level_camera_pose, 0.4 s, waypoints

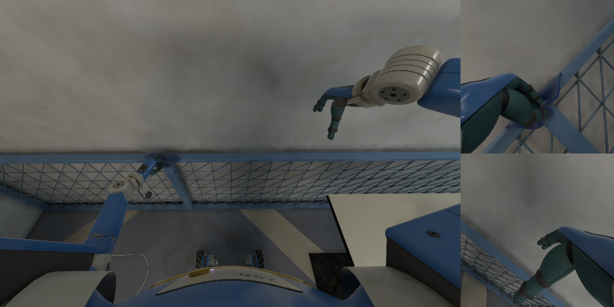R 280 350 383, 0 100 0, -1 0 100, 96, tips 15 -12 123, 21 106 124, 4 106 125. L -351 728 468, 18 82 55, -26 57 -78, 5, tips 16 -38 123, 21 -59 125, 4 -56 123. Base. Camera 1472, 0 80 60, 100 0 0
R570588346500600500499500600096t500500500i500500500m500500500 L412682367518582555474557422005t500500500i500500500m500500500 B500500500

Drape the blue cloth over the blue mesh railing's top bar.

L412684366518582554474557422036t499515501i499489500m499478503
